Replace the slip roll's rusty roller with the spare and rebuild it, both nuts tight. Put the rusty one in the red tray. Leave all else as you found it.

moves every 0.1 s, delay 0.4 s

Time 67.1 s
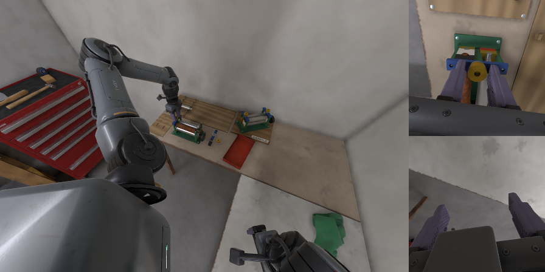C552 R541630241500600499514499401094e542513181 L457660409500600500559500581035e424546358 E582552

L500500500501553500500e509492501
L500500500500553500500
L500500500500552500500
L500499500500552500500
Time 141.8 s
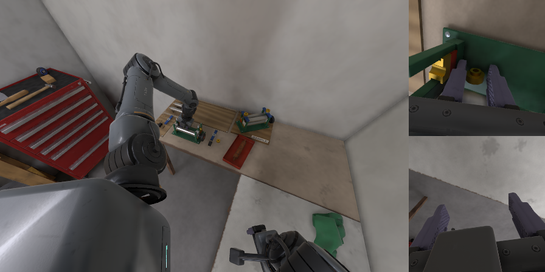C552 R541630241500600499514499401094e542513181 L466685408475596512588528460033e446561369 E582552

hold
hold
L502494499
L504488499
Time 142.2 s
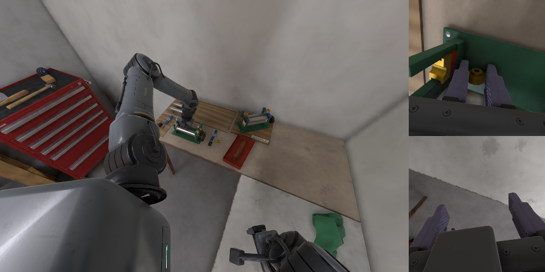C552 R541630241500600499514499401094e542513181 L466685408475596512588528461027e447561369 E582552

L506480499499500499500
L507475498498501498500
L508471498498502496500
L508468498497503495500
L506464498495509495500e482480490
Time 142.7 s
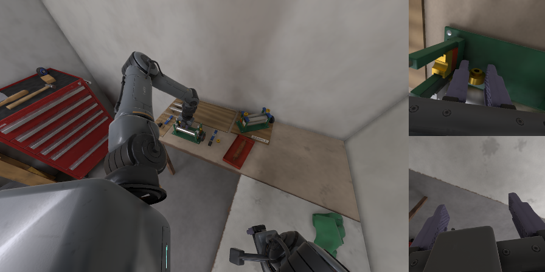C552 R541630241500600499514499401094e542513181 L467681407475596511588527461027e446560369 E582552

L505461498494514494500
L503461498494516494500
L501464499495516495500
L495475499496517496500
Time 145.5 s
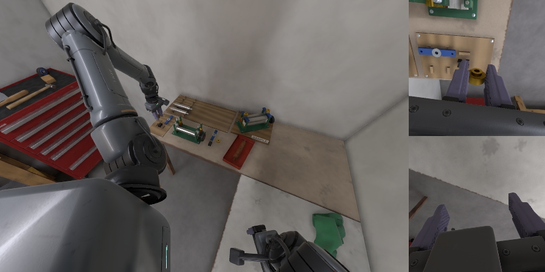C552 R541630241500600499514499401094e542513181 L430654405499600500446500416027e426528350 E582552

L498532500500519500500e525520520
L500533500500518500500e524524519
L500532500501517500500e522525517
L500527499500515500500e519523514
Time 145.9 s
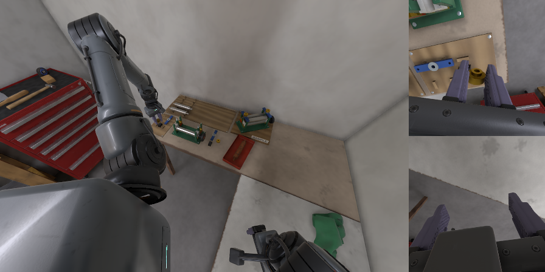C552 R541630241500600499514499401094e542514181 L427664405500600500424500435027e432532355 E582552

L500520500500511500500e514519510
L500511501500506500500
L500503500
hold
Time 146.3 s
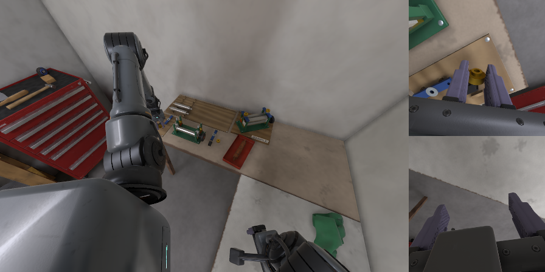C552 R541630241500600499514499401094e542513181 L427678405500600500409500458027e442543364 E582552

hold
L500503500
L500506500
L500507500e506507503
L500507500e507507503
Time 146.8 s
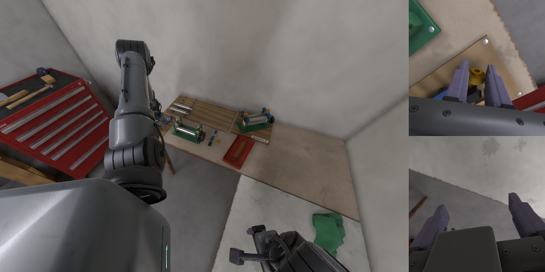C552 R541630241500600499514499401094e543514181 L427683405500600500406500465027e446548367 E582552

Le504505502
hold
L500500500
hold
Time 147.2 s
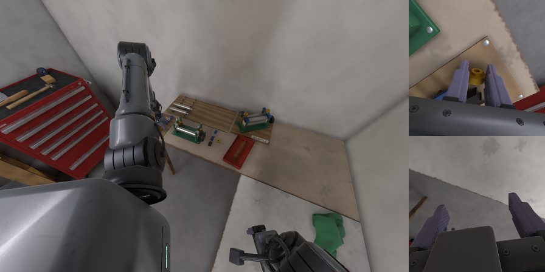C552 R541630241500600499514499401094e543514181 L427685405500600500406500465027e447550367 E582552

hold
hold
L500500500500500500510
L500500500500500500506
hold
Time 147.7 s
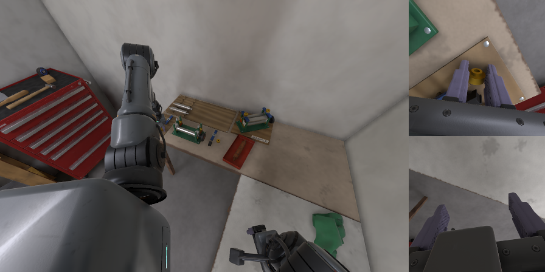C552 R541630241500600499514499401094e542514181 L427686405500600500406500465027e448551368 E582552

hold
hold
hold
hold
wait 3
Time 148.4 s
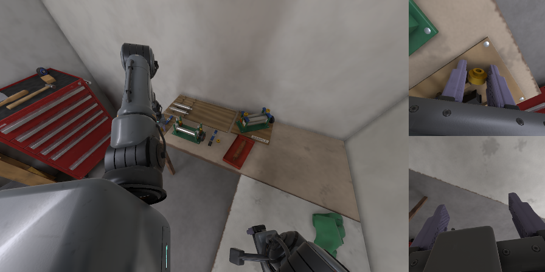C552 R541630241500600499514499401094e542514181 L427686405500600500406500465033e448551368 E582552

L500492500
L500484500501501500500e507487498
L500480501
L500483500
L500490500e505493499
hold
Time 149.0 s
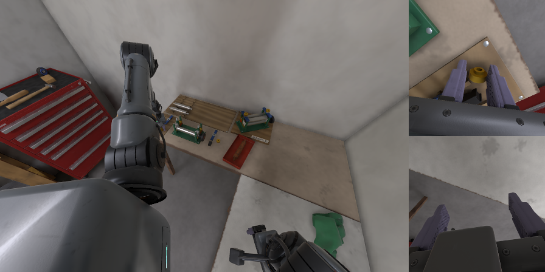C552 R541630241500600499514499401094e542514181 L427684405500600500406500465033e448550368 E582552

hold
hold
L500500500500478500506
L500500500500456500500
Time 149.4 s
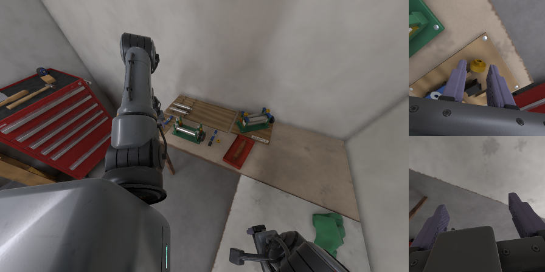C552 R541630241500600499514499401094e542514181 L427678405500600501406500466033e451545366 E582552

L500499500500449500500
L500499500500448500500
L500500500500448500500e484497495
L499501499500448500500
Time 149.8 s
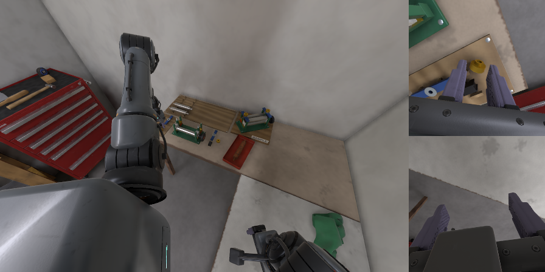C552 R541630241500600499514499401094e543514181 L427678405500600500416500445033e451545366 E582552

L500500499500448500500
L500499500500448500500
L500500500500448500500
L500501500501449500500
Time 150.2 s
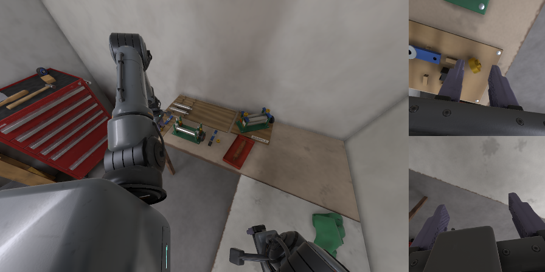C552 R541630241500600499514499401094e542514181 L427678405500600500480500402039e445543365 E582552

L500500500501448500500e482501494
L500500500500448500500
L500500500500448500500
L500500500500449500500
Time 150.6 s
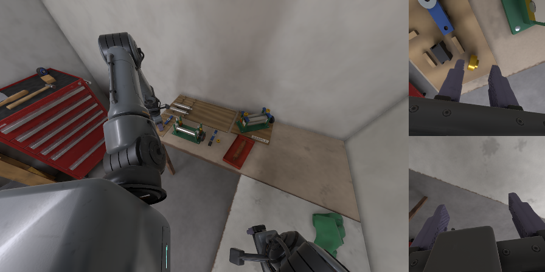C552 R541630241500600499514499401094e542513181 L427678405500600500555500417039e439543363 E582552

L500500501500449500500
L499500501500452500500
L500500500500470500500
L500500500500489500500
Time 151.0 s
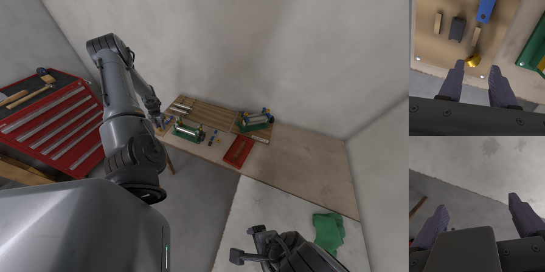C552 R541630241500600499514499401094e542514181 L427678405500600500598500481039e432544361 E582552

hold
hold
L498502503496501499500
L496505505492501497500
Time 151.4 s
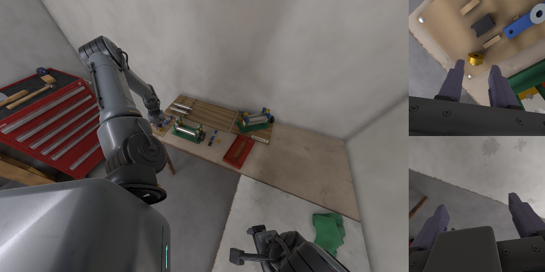C552 R541630241500600499514499401094e542514181 L427678405500600500593500536039e427545359 E582552

L495508507489501495500
L495510508487501495500
L498511505491501496500
L500512501496501498500
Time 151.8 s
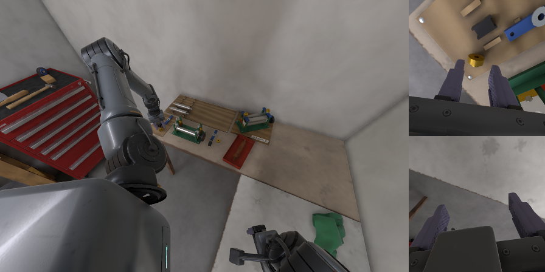C552 R541630241500600499514499401094e542513181 L426678406501600496593500536039e427547359 E582552

L499511498
L501509499
L500506500
L500502500
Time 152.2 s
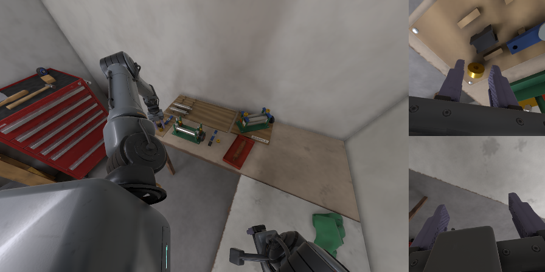C552 R541630241500600499514499401094e542513181 L425683408507598481594500535039e432557364 E582552

hold
L500500500500500500461
hold
hold
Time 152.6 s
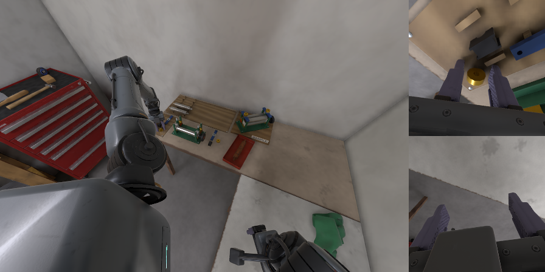C552 R541630241500600499514499401094e542513181 L425686408507598481594500534039e433560365 E582552

hold
hold
hold
hold
hold
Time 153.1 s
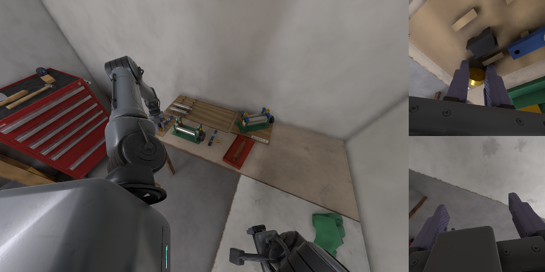C552 R535631240500600499514499401094e536515179 L420688407508598481594499534025e427562364 E582552

L496492500502499502500
L496484500505499503500
L497485502510500504500e487476490
L500491503515501505500e485477488
L500495502518500507500e487479488
L500495502518500507500
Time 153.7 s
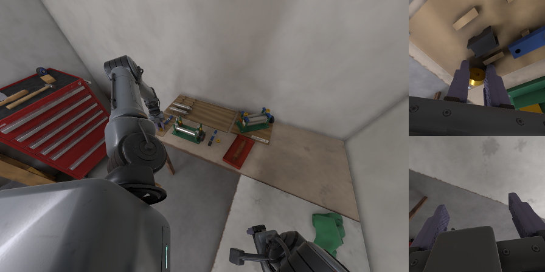C552 R535631239500600499514499401094e536515179 L420687406507598482594500534025e427560363 E582552

L501496501518500506500
L500497500518500506500
L500497499518500507500
L500497500519500507500
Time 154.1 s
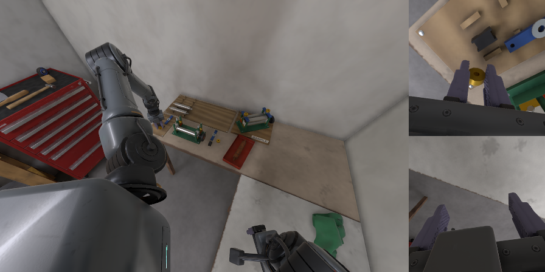C552 R541630241500600499514499401094e542514181 L424681409499600503594500534025e427549360 E582552

L500498500519500507500
L500498499518500507500
L501498499518500507500
L501499500519500507500e504513507
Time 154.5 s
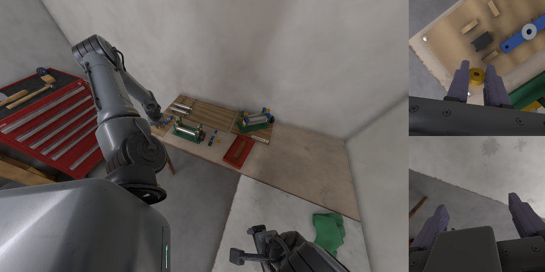C552 R541630241500600499514499401094e542513181 L425679408489595530594500534025e424544357 E582552

L500500499519500507500
L500500499518500507500
L500501500518500507500e525525517
L500503500518500507500e532531519
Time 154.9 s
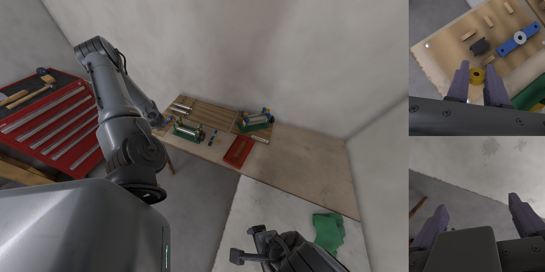C552 R541630241500600499514499401094e542513181 L425678408480581554594500534025e425545358 E582552

L500505500516500506500
L499506500513500505500e520532510
L498507500511499504500e522534508
L499509499508499503500e528536507
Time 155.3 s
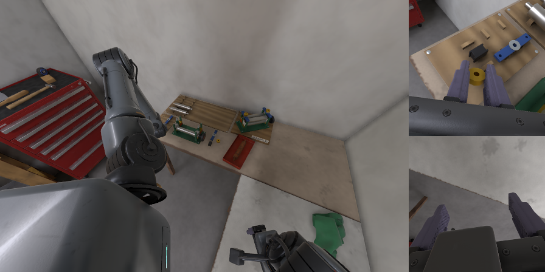C552 R541630241500600499514499401094e542514181 L425678408473561574594500534025e431555363 E582552

L501510501504500502500e540537506
L501506504503500501515e546533504
Le529519501
hold
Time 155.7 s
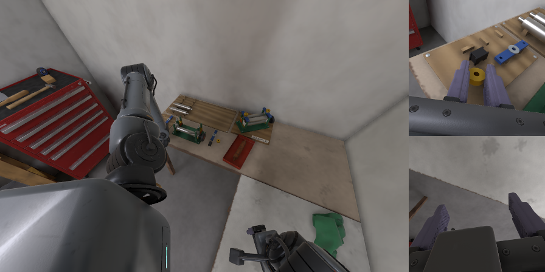C552 R541630241500600499514499401094e542514181 L425681407469542585594500534025e442569369 E582552

hold
hold
hold
hold
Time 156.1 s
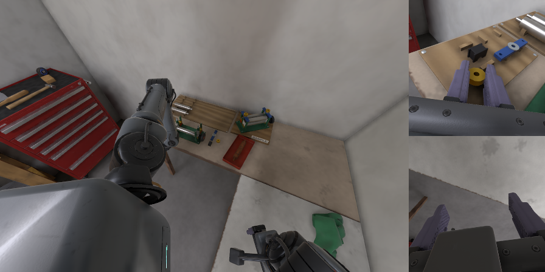C552 R541630241500600499514499401094e542514181 L426684408469537588594499533025e458582370 E582552

hold
hold
L497502496497499500500e475483499
L498496498496499499500e455468498
Re499499501 L499490501496500498500e462465495
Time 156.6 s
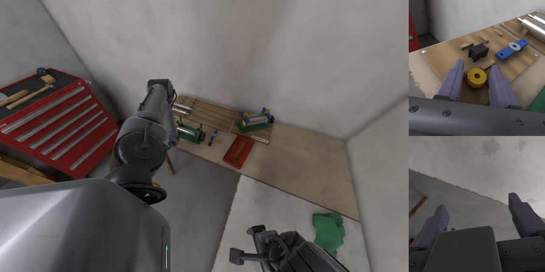C552 R541630241500600499514499401094e543514181 L425684408468537587594500534040e458582370 E582552

L502491502494501497500e474466494
L502494502488501496500e483463494
L501495503484501494500
L502496503482501493500
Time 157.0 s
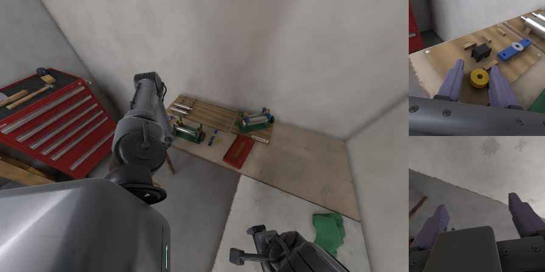C552 R541630241500600499514499401094e543514181 L424683407467541585593500535040e448575370 E582552

L502498501482500492500
L500498500482500492500
L500498500482500493500
L499498500481500493500
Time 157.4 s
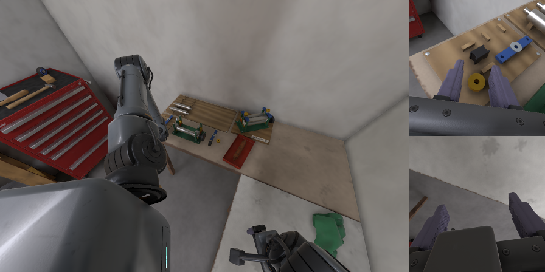C552 R541630241500600499514499401094e542513181 L425680409471558576594501535040e440560367 E582552

L500498499481500493500
L500497499482500493500
L500497499482500493500
L500497499481500494500
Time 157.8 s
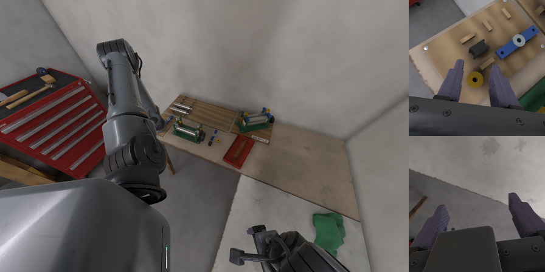C552 R541630241500600499514499401094e542513181 L425679409479579557594500534040e435547363 E582552

L501496499481500494500
L501496498482500493500
L500496498483500493500
L500497498485500494500
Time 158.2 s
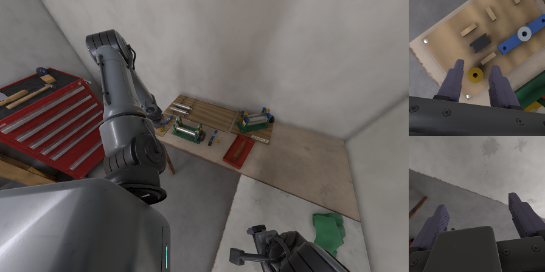C552 R541630241500600499514499401094e542513181 L425678409488594533594500534040e433541360 E582552

L501498499489500496500
hold
L500500500
hold
